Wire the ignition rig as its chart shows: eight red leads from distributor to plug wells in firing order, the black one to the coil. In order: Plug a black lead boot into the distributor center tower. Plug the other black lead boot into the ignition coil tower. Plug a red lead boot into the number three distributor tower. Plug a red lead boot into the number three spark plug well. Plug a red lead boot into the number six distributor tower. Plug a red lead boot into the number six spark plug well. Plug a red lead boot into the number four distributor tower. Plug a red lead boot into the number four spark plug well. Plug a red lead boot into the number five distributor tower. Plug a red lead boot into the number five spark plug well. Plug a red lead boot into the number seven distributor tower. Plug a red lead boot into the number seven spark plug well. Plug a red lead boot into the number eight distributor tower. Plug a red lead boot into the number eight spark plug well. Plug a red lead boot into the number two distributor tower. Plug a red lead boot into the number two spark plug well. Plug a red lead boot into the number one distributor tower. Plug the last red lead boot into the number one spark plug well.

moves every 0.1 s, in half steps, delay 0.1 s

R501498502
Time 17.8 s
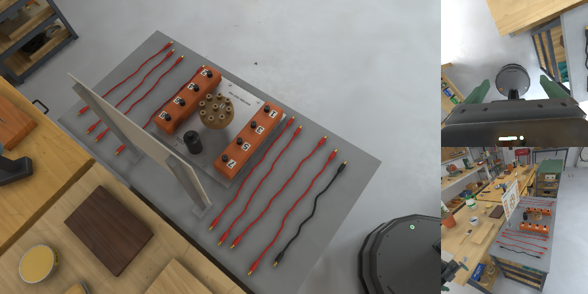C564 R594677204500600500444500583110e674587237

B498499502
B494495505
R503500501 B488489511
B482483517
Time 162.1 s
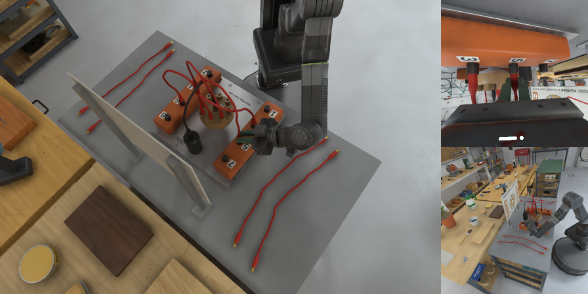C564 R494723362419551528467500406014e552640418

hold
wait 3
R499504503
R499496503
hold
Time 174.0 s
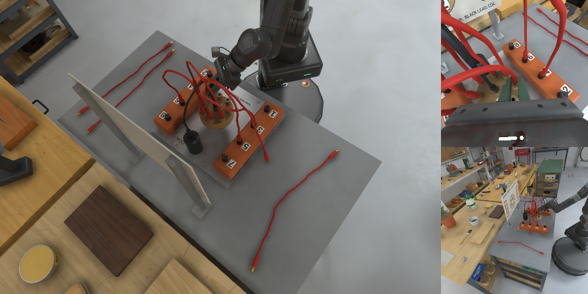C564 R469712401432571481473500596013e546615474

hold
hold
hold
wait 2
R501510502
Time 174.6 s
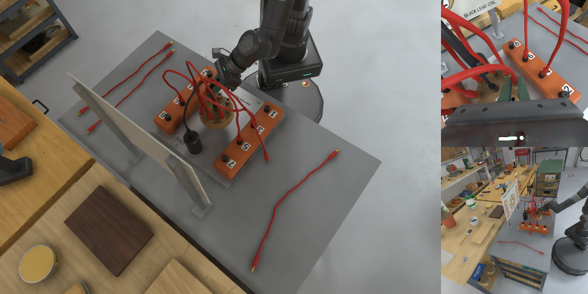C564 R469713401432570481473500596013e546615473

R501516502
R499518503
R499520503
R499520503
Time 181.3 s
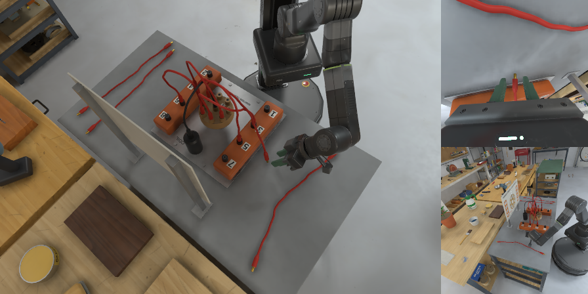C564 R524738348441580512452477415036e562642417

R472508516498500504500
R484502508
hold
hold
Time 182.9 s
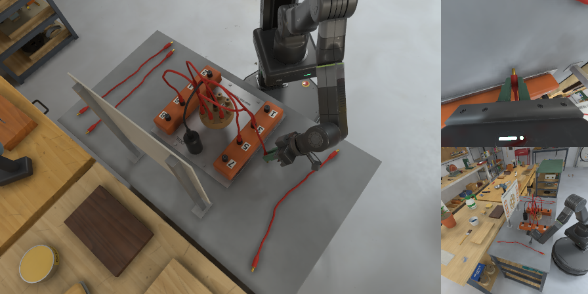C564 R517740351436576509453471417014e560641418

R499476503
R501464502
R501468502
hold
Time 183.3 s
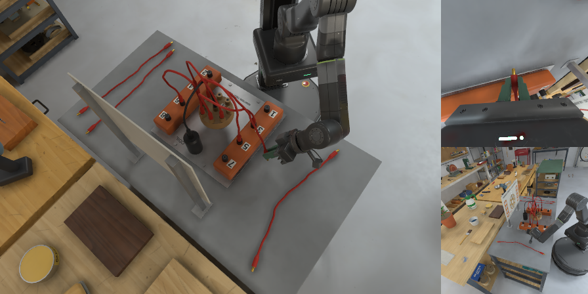C564 R517735351436577509453471417014e560639420

hold
R500498500
hold
R499498503
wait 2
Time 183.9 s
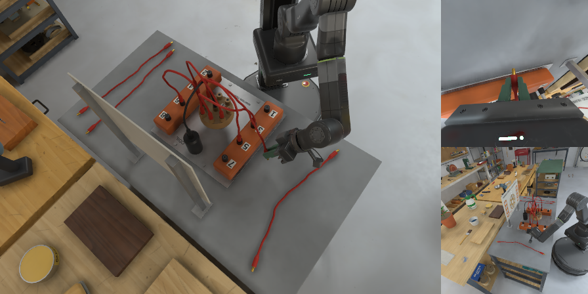C564 R517734351436576509453471417014e560638421

hold
R486484497505498504500
R469466494512496507500
R444446489520494511500
R421430484526492516500
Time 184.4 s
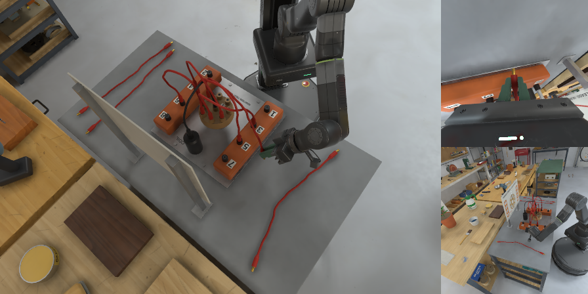C564 R512729350434574513455475414014e559639420

R401428485532490519500
R392438491537490519500
R401462497533492516500
R420488499525492512500
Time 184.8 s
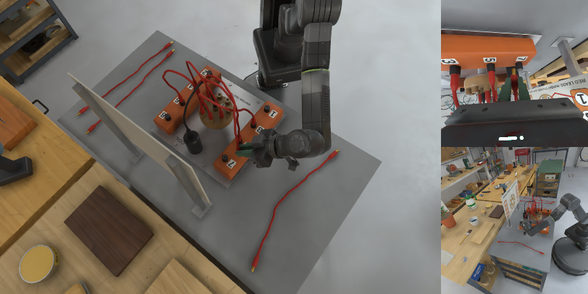C564 R489715347423559525464494407014e549644414

R451506499517494508500
R477512501
hold
hold
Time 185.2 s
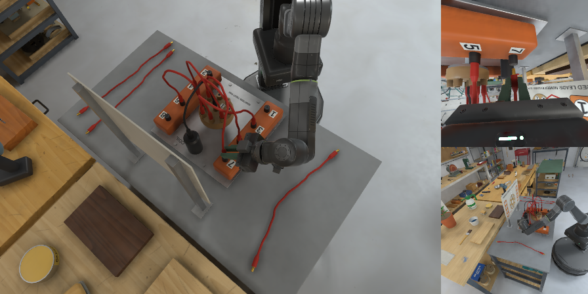C564 R482717346421554528467500406014e546648411

hold
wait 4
R501504502
R499510503
R498512501
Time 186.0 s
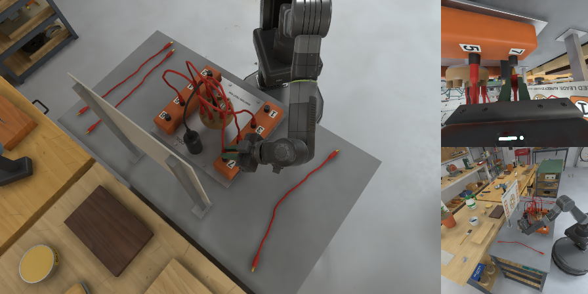C564 R482718346421554528467499406014e546648411

R499512503
R501512502
R501512502
R501508502502500499500
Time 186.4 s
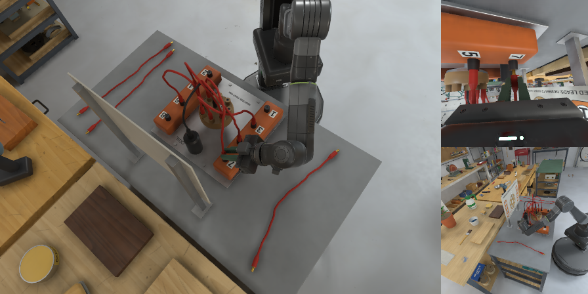C564 R482720346421554528467499406014e546649410

hold
hold
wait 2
R502508503
R502514503
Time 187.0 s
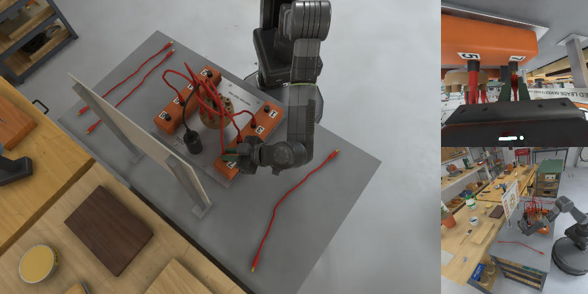C564 R482721346421554528467500406014e546649409

R502518503
R501522502
R501520502501500497500
hold
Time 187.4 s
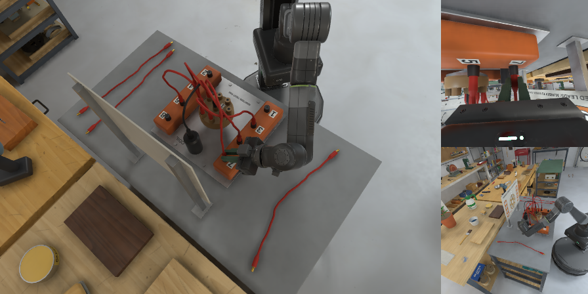C564 R482723346420553528467500406014e546651408

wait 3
R499506503
R499498503
hold
hold
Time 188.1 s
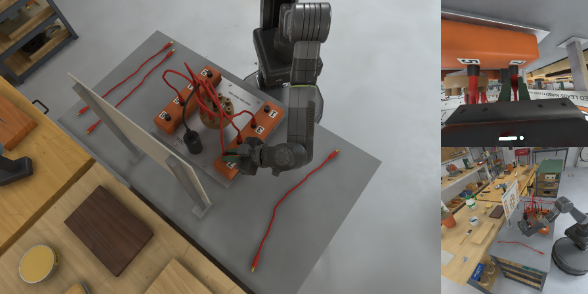C564 R482723346420553528467500406014e546650409

R502496503
hold
hold
R502496503500500500515
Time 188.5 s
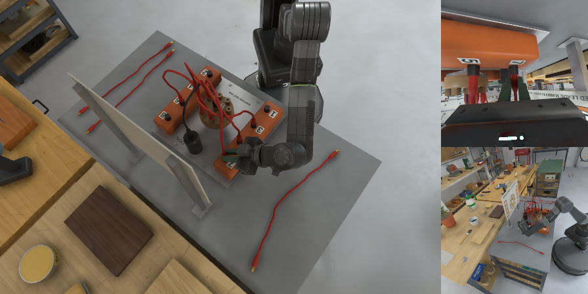C564 R482723346421554528467500406014e546650409

hold
hold
R501498502
R504498499
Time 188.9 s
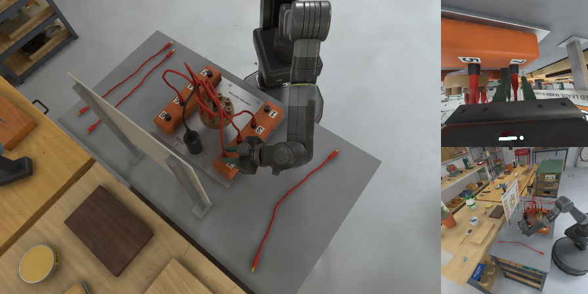C564 R482723346421554528467500406029e546650409

R512494497
R527488496
R545482498497502499500
R564478509492506498500
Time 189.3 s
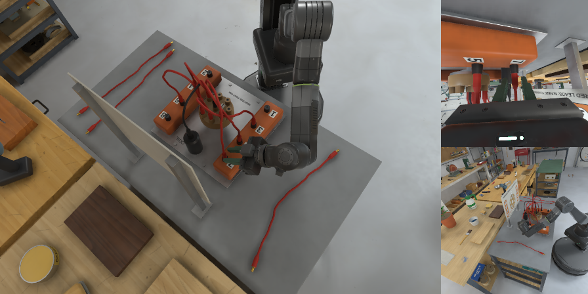C564 R486721345421554528467500406029e547650409

R578478529488512496500
R588476554482516495500
R592478575479518495500
R587478593478522493500
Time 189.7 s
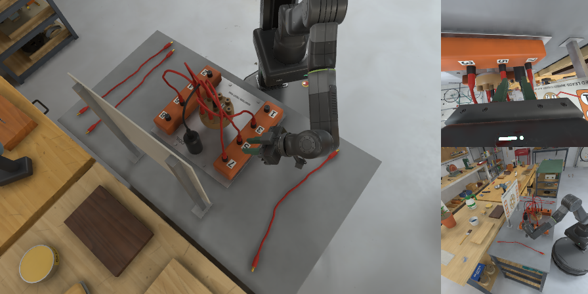C564 R505716355425560528457489410029e557639420

R574480605480524492500
R555480613479526490500
R534482622479528490500
R511482626480530489500
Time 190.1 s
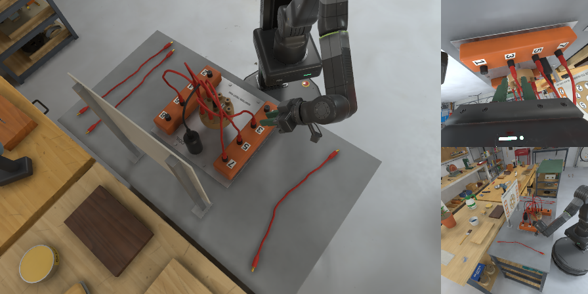C564 R517713376433568530443479421029e560629434

R486482625482532488500
R466484620482534488500
R449488617483536490500
R437490613486536490500
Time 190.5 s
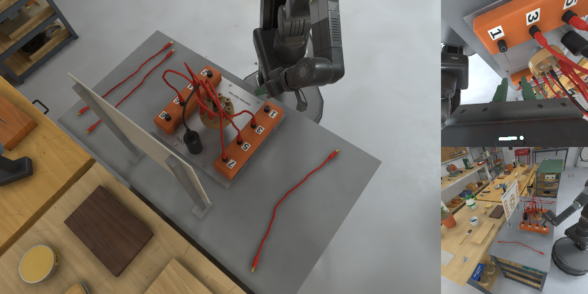C564 R513709402447578534425475439029e556618457

R429492606488536489500
R421494600490536490500
R415498596490538490500
R412500591492538491500
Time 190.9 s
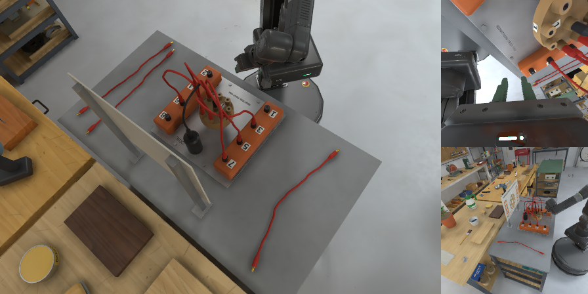C564 R494708426466585539408478468029e550614475

R410500588493536493500
R406502586494536492500
R405506584496536491500
R403510581497536492500
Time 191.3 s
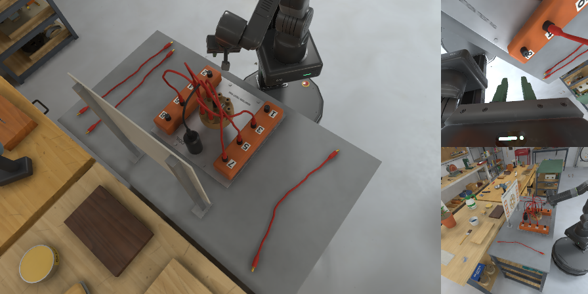C564 R475709445483589542401484495029e544614476

R400512577500536493500
R398514574503536491500
R397518570505536489500
R396524568507536488500
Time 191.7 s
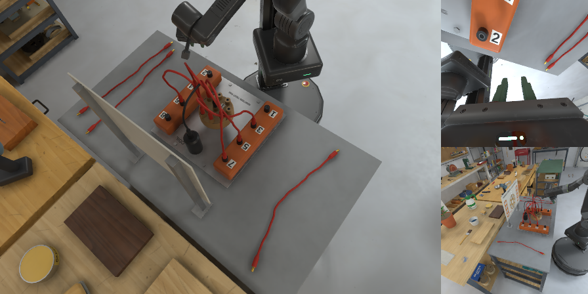C564 R453712460502590544403492522029e526619469

R396528568509536489500
R400534566511536488500
R403540561513536487500
R415550553515534487500
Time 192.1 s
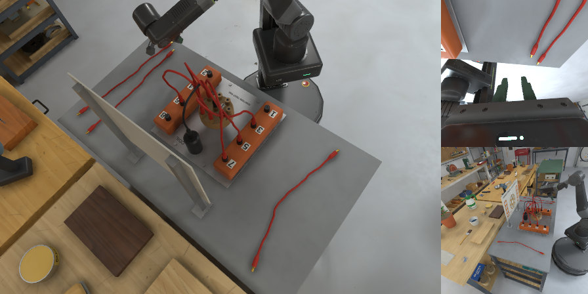C564 R434718472521586547410498544029e506627466

R434560542517528486500
R460560527515518487500
R482550512512508492500
R496530505508502497500
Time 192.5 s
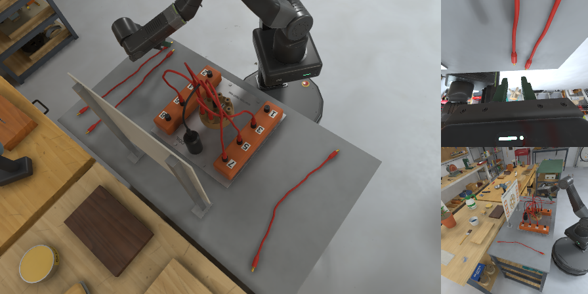C564 R421732480539577551420501560029e481646463

hold
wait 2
R502500499
hold
hold
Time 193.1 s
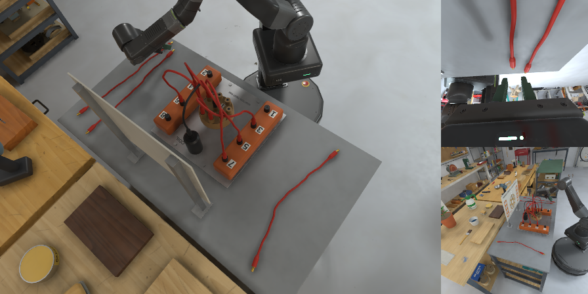C564 R421733480539576552420500560029e480647463

hold
hold
hold
R503498498
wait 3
R504516502505504497500
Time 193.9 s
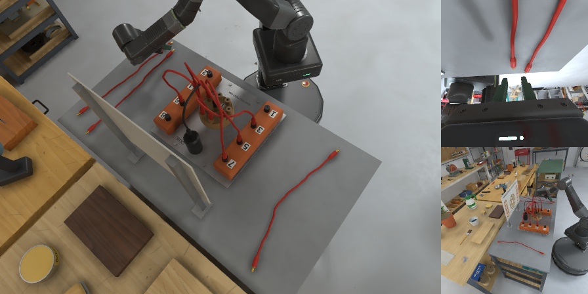C564 R422733480539576552420500560029e480647463

R507534503510508493500
R506546501509506492500
R504546499507504495500
R503536501
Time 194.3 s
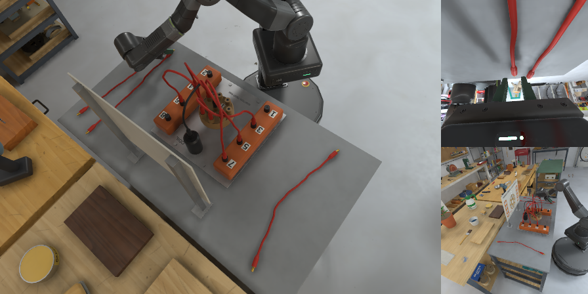C564 R422741480545571555422500563029e476652461

R503522501500502500472
hold
hold
hold
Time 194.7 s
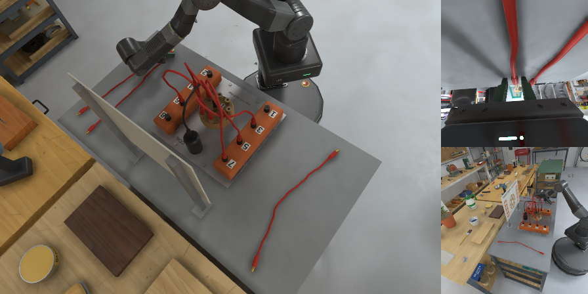C564 R422745480545570555423500564013e473655460

hold
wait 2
R502492499
R502482499
R501470502
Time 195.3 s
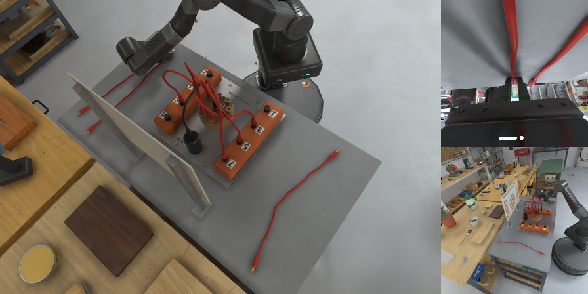C564 R422744480545570555423500564013e474655460

R501464502
R503476501
R502490499
hold
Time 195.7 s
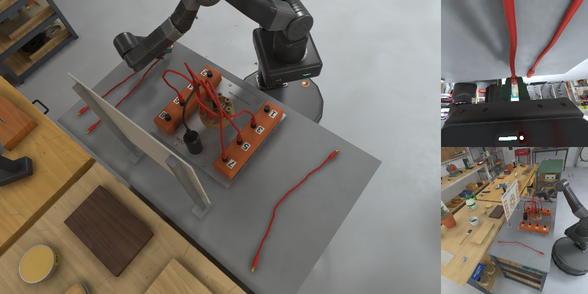C564 R422739480545571554423500564013e475653461

hold
hold
R513488498495498503500
R527472494489496505500
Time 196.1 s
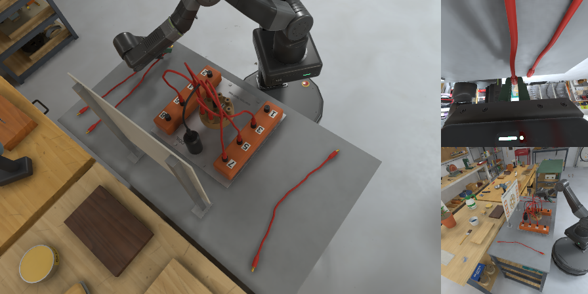C564 R423738480545571554423501563013e477651461

R549452486480496506500
R563438479472494509500
R577430472466492514500
R587428460462490516500
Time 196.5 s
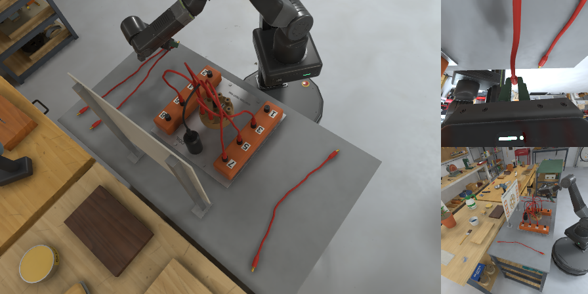C564 R433728476538581544420506560013e488639464

R590434448462490516500
R592442440462490516500
R591450431460490515500
R591454424458490516500
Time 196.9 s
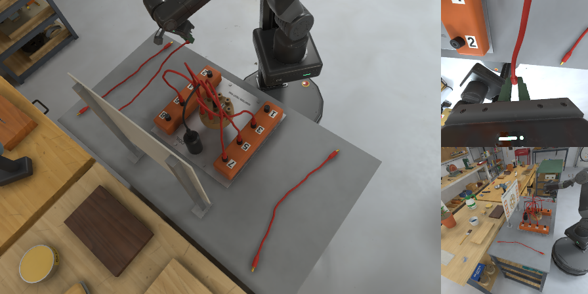C564 R453715465525595521414511551013e516621472

R588460416459490518500
R583464409459490518500
R578470401456490518500
R572476393453488520500
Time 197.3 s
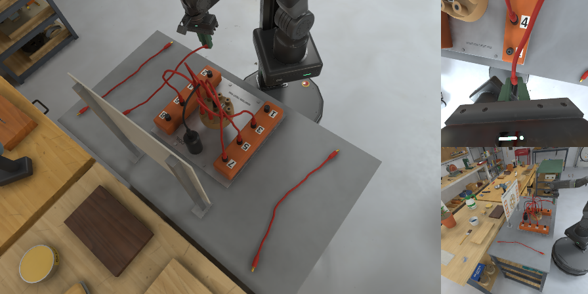C564 R473706444509599489409513539013e547613485

R564480384453488520500
R553484379453488520500
R539490372453488520500
R529496369454488522500
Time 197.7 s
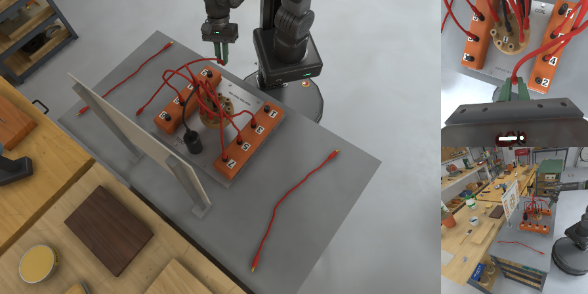C564 R484703422498592461404510528013e556613492

R518502369459490521500
R508508376462490519500
R501518395471492515500
R498524422479494512500
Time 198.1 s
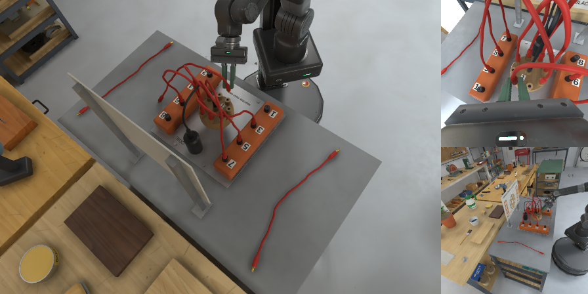C564 R488705393490575435402502518013e552613487

R497522453487496506500
R498518479495498503500
hold
hold
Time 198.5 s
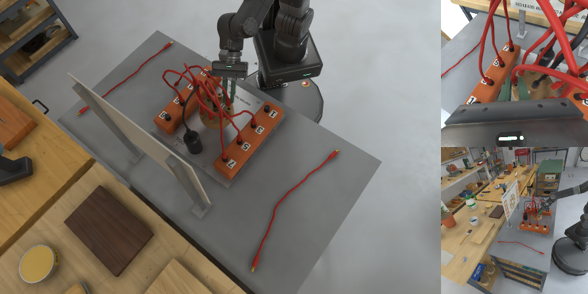C564 R487708387489571430401500516013e548613482

R500500500
hold
hold
hold
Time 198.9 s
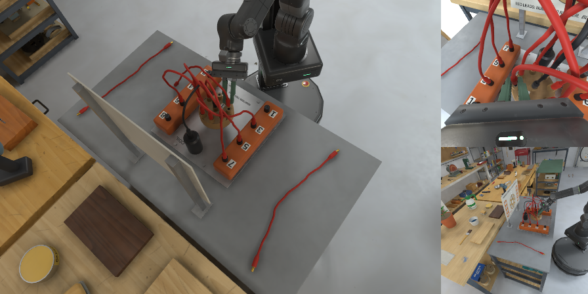C564 R487708387489571430401500516013e548613482

hold
R501506502
R500514500
R500516500
R500514500
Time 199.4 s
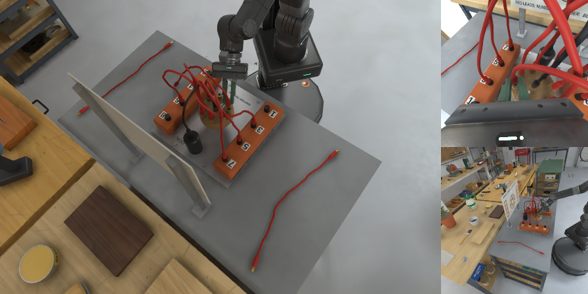C564 R487710387489571430401500516013e548614481

R501512502
R501510502
R502510499500500500500
hold
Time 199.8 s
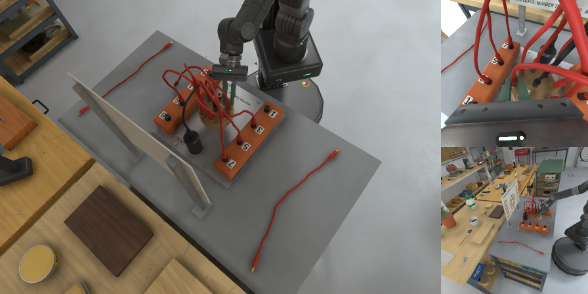C564 R487712387489571430401500516013e547614480

hold
hold
hold
R500508500
R500514500
